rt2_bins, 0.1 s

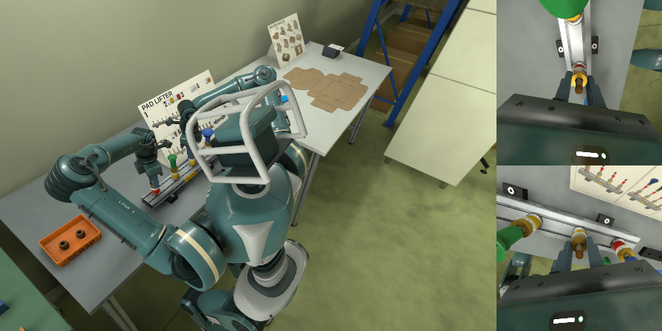R 422 -157 937, 0 0 -100, 51 -86 0, 27. L 417 42 937, 0 0 -100, -95 30 0, 27. Base. Camera -224 419 1734, 38 -60 -71, -80 -59 7

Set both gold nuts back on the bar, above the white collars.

0 128 128 128 128 128 128 255 128 128 128 128 128 128 255 128 128 128
